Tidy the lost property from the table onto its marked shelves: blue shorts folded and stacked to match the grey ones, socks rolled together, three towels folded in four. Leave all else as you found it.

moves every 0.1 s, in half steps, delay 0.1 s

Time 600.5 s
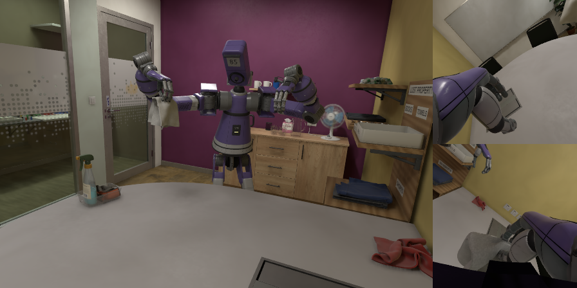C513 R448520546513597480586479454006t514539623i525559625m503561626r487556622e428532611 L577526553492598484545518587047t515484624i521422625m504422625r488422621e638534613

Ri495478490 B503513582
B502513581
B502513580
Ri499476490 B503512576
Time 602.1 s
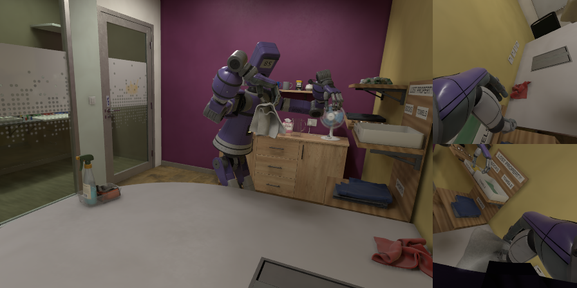C513 R556520520522597491597479514004t517540623i520561626m504559625r487554622e501532561 L656526603503598482484518597047t515484624i521422625m504422625r488422621e669534687

Rr500499500 B520507547
B525509557
B529510565
B531511571
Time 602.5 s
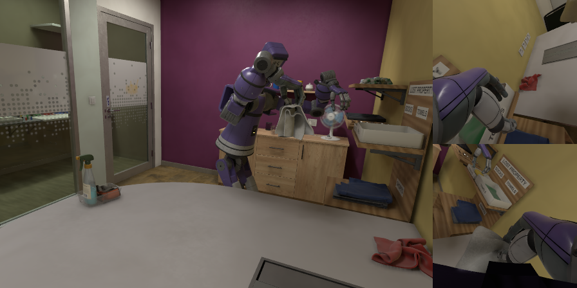C513 R584520518523597494594479527004t518540623i520561626m504559625r487554622e524532551 L672526614505598483472518594047t515484624i521422625m504422625r488422621e674534699

B532512575
Rt502535480 B533512577
B533512576
B531512572
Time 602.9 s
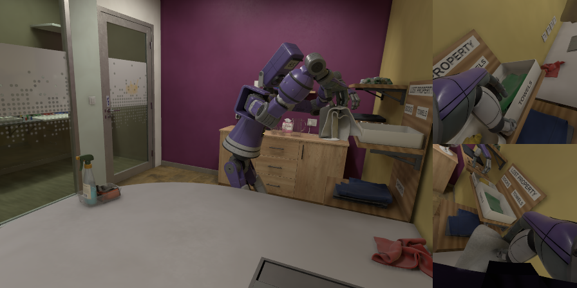C513 R631520523524597499586479547003t519541623i519561626m504558625r487553622e565532542 L696526635509598484452518586047t515484624i521422625m504422625r488422621e679534719

B528511566
B525509557
B521507548
Rr500499500 B516505537
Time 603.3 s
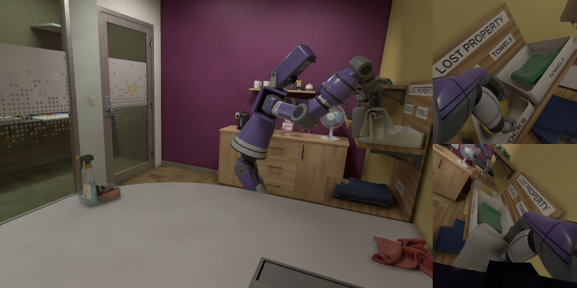C513 R672520537523597504575479563003t521541623i519561626m504557625r487553622e604532542 L714526660512598486436518574047t515484624i521422625m504422625r488422621e680534738

B510503524
B505501511
hold
hold
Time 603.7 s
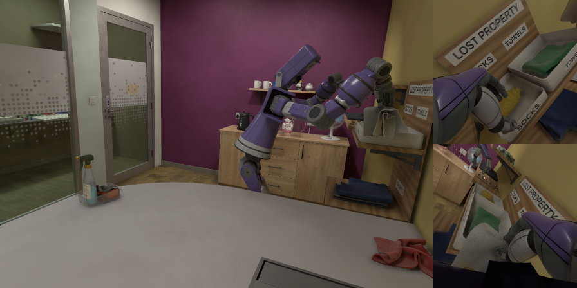C513 R688520544523597506570479569002t521542623i519561626m504557625r487552622e619532544 L719526671513598487430518569047t515484624i521422625m504422625r488422621e679534746

hold
hold
hold
hold
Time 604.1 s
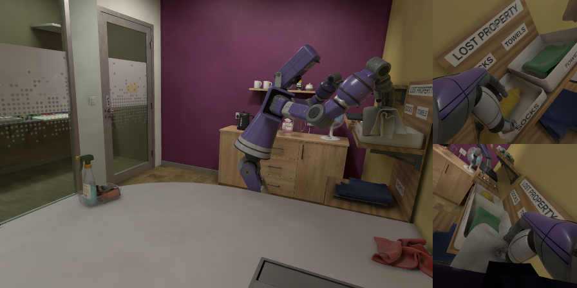C513 R687520544523597506570479569002t521542623i519561626m504557625r487552622e618532544 L718526670513598487430518569047t515484624i521422625m504422625r488422621e679534746

hold
hold
hold
hold
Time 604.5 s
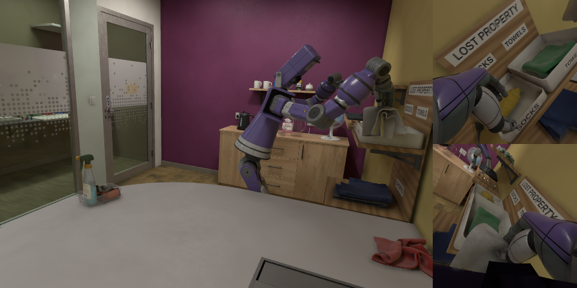C513 R687520544523597506570479569002t521542623i519561626m504557625r487552622e618532544 L718526670513598487430518569047t515484624i521422625m504422625r488422621e679534746

hold
hold
hold
hold
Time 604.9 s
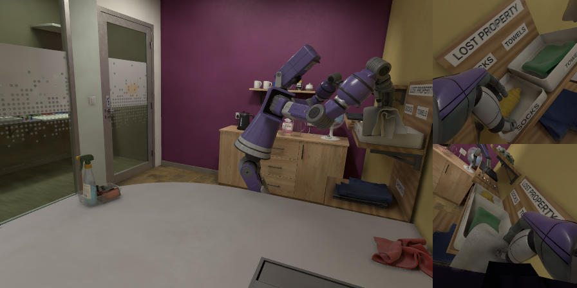C513 R687520544523597506570479569002t521542623i519561626m504557625r487552622e619532544 L719526670513598487430518569047t515484624i521422625m504422625r488422621e679534746

hold
R517508505502492499500e508496504
R535516509503484497500e517492507
R541520509505480496500
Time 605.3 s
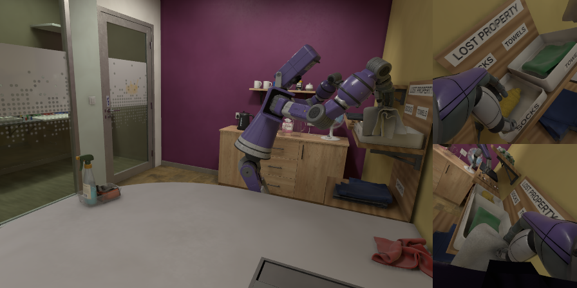C513 R688520544523597507568478570002t521542623i519561626m504557625r487552622e619532545 L718526670513598487430518569047t515484624i521422625m504422625r488422621e679534746

R541522509505480496500i501473488
R541520509505482496500
R541518513503482497500
R540516528501484497500
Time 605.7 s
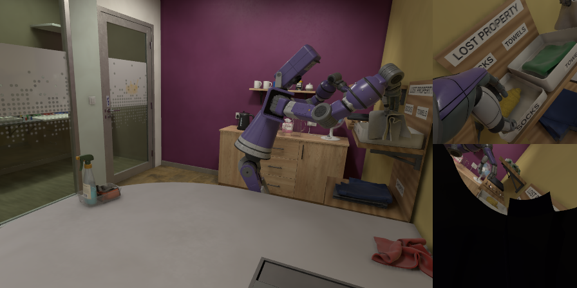C513 R697525546525596514557474578001t522542623i518562626m504556625r487552622e626530548 L719526670513598487430518569047t515484624i521422625m504422625r488422621e679534746

R537512544497486499500
R537512551496488501500
R535510551496488501500
R536512553498488501500
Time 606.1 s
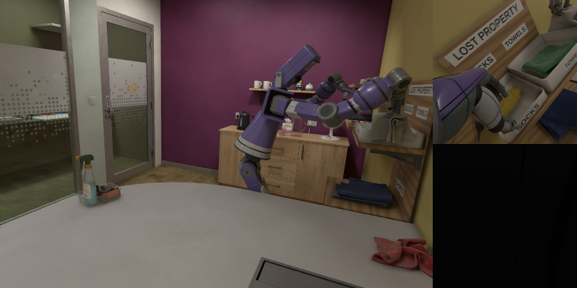C513 R705528555523596516548474584001t523543623i518562626m504556625r487552622e634530552 L719526670513598487430518569047t515484624i521422625m504422625r488422621e679534746

R536512553498488501500
R530514549496492501500
R525514546494496502500
R520518546494498502500
